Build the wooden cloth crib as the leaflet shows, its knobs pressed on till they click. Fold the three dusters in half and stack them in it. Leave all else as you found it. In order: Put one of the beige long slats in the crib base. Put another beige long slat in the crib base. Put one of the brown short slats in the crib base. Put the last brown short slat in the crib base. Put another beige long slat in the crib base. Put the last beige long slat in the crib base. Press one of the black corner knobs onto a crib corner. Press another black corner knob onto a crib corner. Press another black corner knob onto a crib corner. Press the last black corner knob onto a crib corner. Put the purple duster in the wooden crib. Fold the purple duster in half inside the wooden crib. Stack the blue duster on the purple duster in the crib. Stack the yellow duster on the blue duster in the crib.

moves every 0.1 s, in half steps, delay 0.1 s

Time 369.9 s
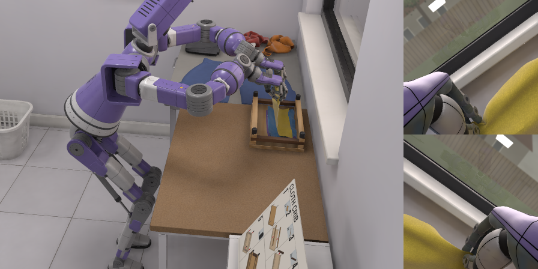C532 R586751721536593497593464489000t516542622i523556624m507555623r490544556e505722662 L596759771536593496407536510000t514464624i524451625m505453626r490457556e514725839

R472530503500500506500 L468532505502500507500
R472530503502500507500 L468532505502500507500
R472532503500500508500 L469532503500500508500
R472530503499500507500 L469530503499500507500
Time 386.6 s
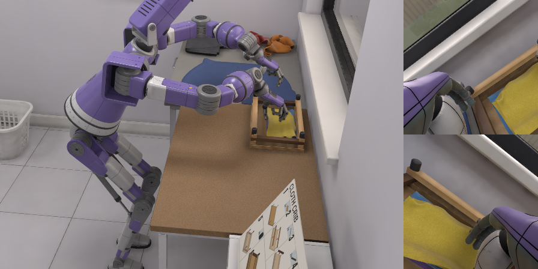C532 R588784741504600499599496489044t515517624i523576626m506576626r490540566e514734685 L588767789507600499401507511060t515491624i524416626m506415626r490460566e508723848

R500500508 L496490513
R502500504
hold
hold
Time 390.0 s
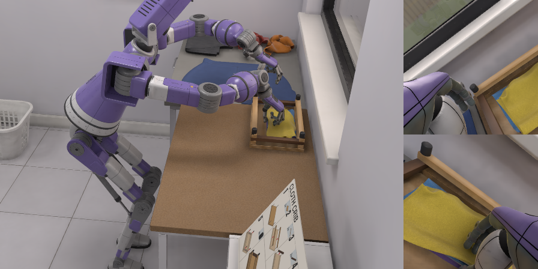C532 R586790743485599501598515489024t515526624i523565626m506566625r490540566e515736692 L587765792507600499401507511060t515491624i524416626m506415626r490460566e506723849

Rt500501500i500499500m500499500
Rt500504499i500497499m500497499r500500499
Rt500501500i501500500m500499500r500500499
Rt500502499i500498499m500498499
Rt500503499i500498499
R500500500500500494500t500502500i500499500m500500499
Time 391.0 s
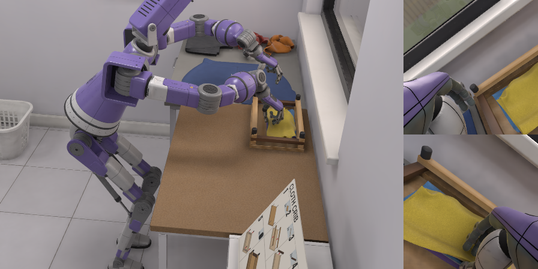C532 R586789743491600502599509489019t515530624i524564625m506564625r490540565e514736689 L587765792507600499401507511060t515491624i524416626m506415626r490460566e506723849

R506502500498500493500t500498500i500502500m500501500
R506502500t500494500i500506500m500506500
R504500501500500497500t500498500i500502500m500501500
R506500500500500497500t500493500i500507500m500507500
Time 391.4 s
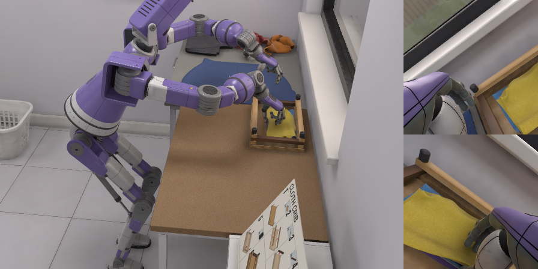C532 R587789743496600501599504489030t515524624i524569625m506569625r490540566e514736688 L587765792507600499401507511060t515491624i524416626m506415626r490460566e506723849

R506500500498500496500t500498500i500501500m500502500
R504502498t500493500i500506500m500507500
R504502498500500497500t500498500i500501500m500501500
R507500498t500493500i500507500m500506500
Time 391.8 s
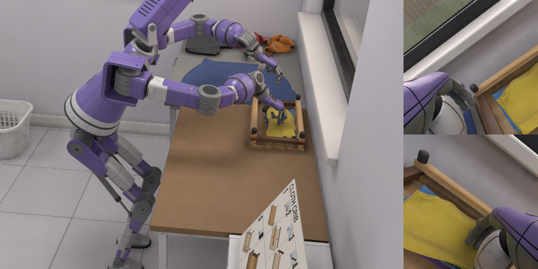C532 R588789743498600500599502489040t515519624i524574625m506575625r490540566e514736688 L587765792507600499401507511060t515491624i524416626m506415626r490460566e506723849

R507500498500500497500t500498500i500502500m500501500
R506500500t500493500i500507500m500507500
R506502500
R506502500502500504500
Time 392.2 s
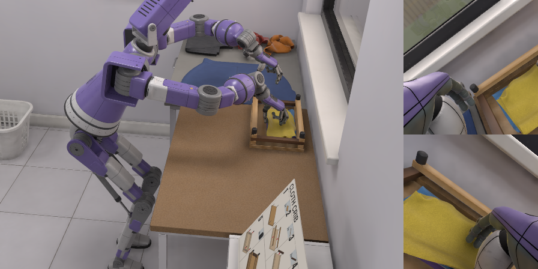C532 R589790743500600500599500489050t515514624i524579625m506579625r490540566e514737688 L587765792507600499401507511060t515491624i524416626m506415626r490460566e506723849

R503504500502500510500
R501504499500500511500
R500504500502500510500t500502500i500498500m500498500
R499502501t501506500r500500499
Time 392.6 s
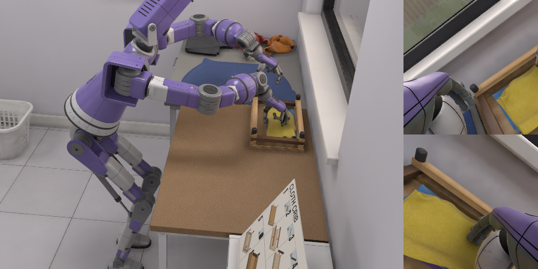C532 R590790742495600501599505489059t515510624i524583625m506584625r490540566e514737691 L587765792507600499401507511060t515491624i524416626m506415626r490460566e506723849

R497502500500500503500t500503500r500500499
R494500500t500502500
R494500500500500503500t500506500i500496500m500496500r500500498
R494500500t500503500i500495500m500495500r500500501
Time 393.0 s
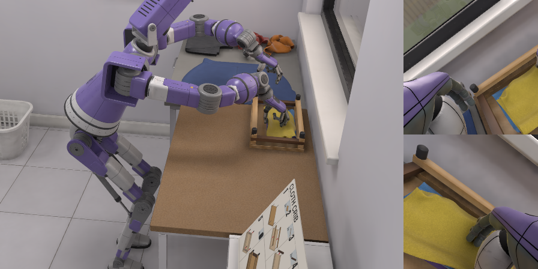C532 R589791743492600501599508489053t515514624i524582625m506582625r490540565e514737691 L587765792507600499401507511060t515491624i524416626m506415626r490460566e506723849

Rt500503500i500498500m500498500r500500501
R494500500i500498500m500498500
R494500500500500503500t500501500
R494500500t500505499i500496499m500496499r500500498
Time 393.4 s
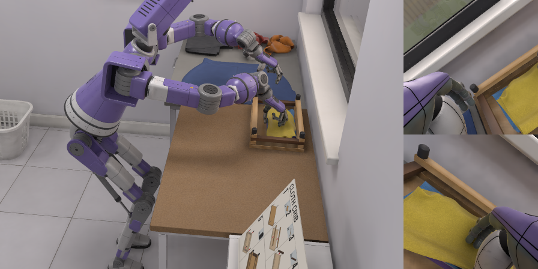C532 R588791743491600502599509489046t515517624i524578626m506578625r490540566e514737691 L587765792507600499401507511060t515491624i524416626m506415626r490460566e506723849

R496500502500500503500t500504500i500495500m500495500r500499500
Ri500498500m500498500r500499500
Rt500506500i500497500m500497500r500500499
Rt500499500i500499500m500499500r500501500
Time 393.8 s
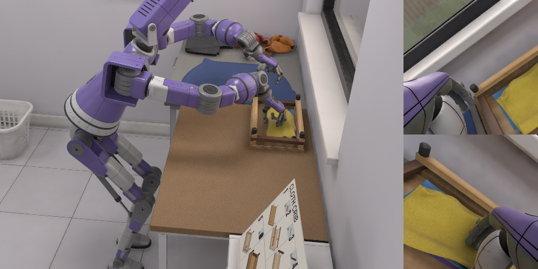C532 R587791743489599502599511489037t515521624i524573625m506574625r490540566e514737691 L587765792507600499401507511060t515491624i524416626m506415626r490460566e506723849

Rt500504499i500497499m500497499r500501499
Rt500497500i500499500m500499500r500500501
R501502501500500503500i500500501r500500501
R503502500t500500501i500499501m500499501
R500502500500500506500t500503500i500499500m500499500
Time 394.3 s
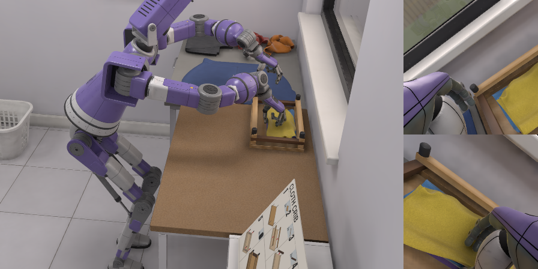C532 R587791743488599502599512489035t515522624i524572625m506572625r490540565e514737691 L587765792507600499401507511060t515491624i524416626m506415626r490460566e506723849

Rt500507499i500497499m500497499r500500497
R496500502500500503500t500501500m500499500r500500501
R494500500502500504500t500503500i500497500m500498500r500500499
R494500500500500506500t500506499i499496500m500497500r500500498
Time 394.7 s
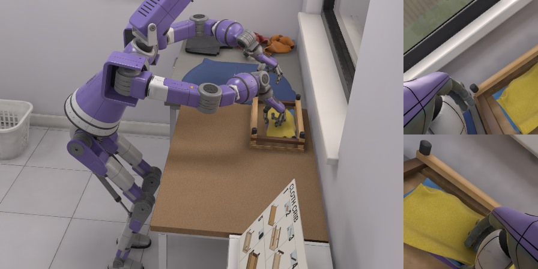C532 R587791743486599502598514489028t515527624i524569625m506570625r490540564e515737692 L587765792507600499401507511060t515491624i524416626m506415626r490460566e506723849

R496502499500500506500i499496500m500496499
Rt500500501i500499500m500499500r500500502
Rt500498500r500500503
Rt500503500i500498500m500498500r500500501
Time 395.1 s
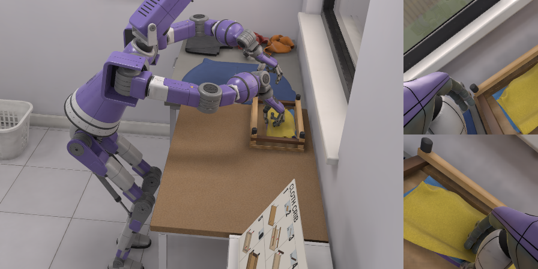C532 R586791743482598502598518489020t515531623i523566625m506567624r490540563e515737693 L587765792507600499401507511060t515491624i524416626m506415626r490460566e506723849

Rt501507498i500496499m500496499r500500497
Rt500497500i500501500m500500501r500500501 Lt500502500i500498500m500498500
R500496500t500494501m500502501r500500502 L501502496501500501500
R500492500 L504504490
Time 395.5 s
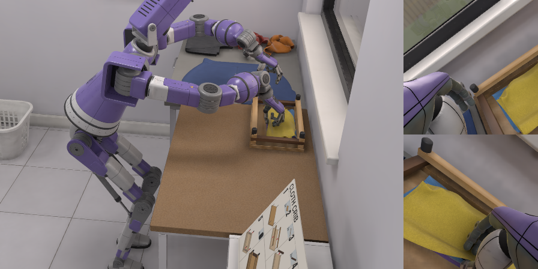C532 R586791743482598502598518489016t516533623i523564625m506564624r490540564e515737693 L587765792507600499401507511061t515491624i524415626m506415626r490460566e506723849

R501488499 L505506483500500503500
R500486497499500499500t500496500i500503500m500503500e501486496 L507510479500500506500
R501484496500500497500t500491500i500509500m500508500 L508512472502500507500
R501484493500500497500t500486500i500514500m500514500 L511514469502500507500
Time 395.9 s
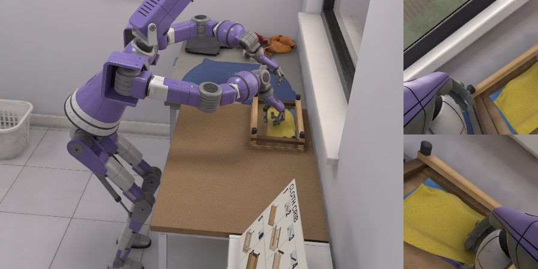C532 R586789743483598502598517489026t515526624i523567625m506568625r490540566e515735692 L588766789505600499401505511064t515493624i524414626m506414626r490460566e509723847

R504488487t500484500i500516500m500516500 L511514466502500507500
R504490484499500499500t500488500m500512500 L512514464502500507500
R504496482 L512514464502500507500e523496464
R505498480500500497500 L512514467500500508500
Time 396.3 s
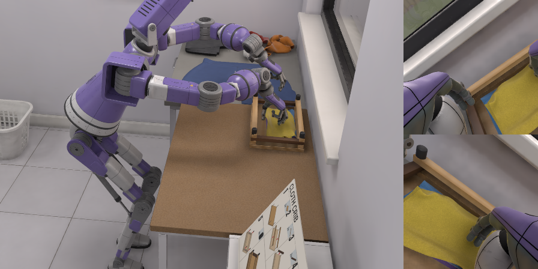C532 R586786741484599502598516489059t515510624i523584625m506584626r490540566e515734690 L590769782499600501401499511064t515493624i524414626m506414626r490460566e514724840

R505500477 L511518471500500506500
R507500476 L511522474500500506500
R507502479 L512528479502500507500
R507500479 L512532481502500507500
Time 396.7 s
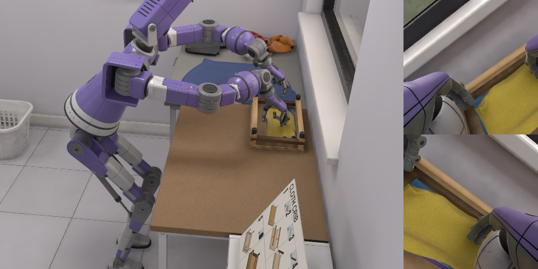C532 R588786736486599501598514489063t515508624i523586625m506586626r490540566e514734687 L592773776494600501401494511064t515493624i524414626m506414626r490460566e517724833

R505500477500500497500 L511534483500500506500
R505500477 L511534486500500506500
R505500477 L510532487500500506500
R507500479 L505534491
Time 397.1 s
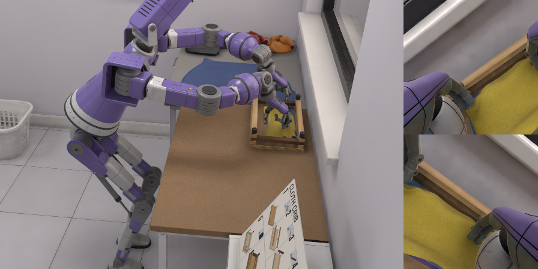C532 R589786732487599501599513489063t515508624i523586625m506586626r490540566e513734684 L594779773489599502401489511064t515493624i524414626m506414626r490460566e520727827

R504502484 L503532497
R503504491499500499500 L501528499
R501506496 L500522500
R500508497 L500514500
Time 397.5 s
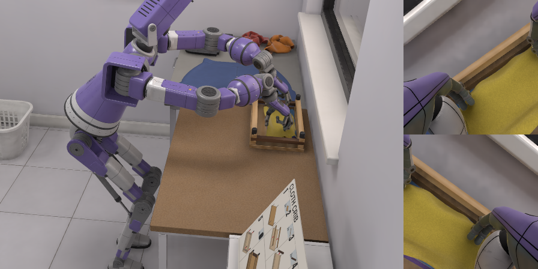C532 R590787728487599501599513489063t515508624i523586625m506586626r490540566e513735682 L595786772488599502401488511064t515493624i524414626m506414626r490460566e521730825

hold
L500502500
hold
hold
R503506500502500504500i500501500 L500508500500500506500
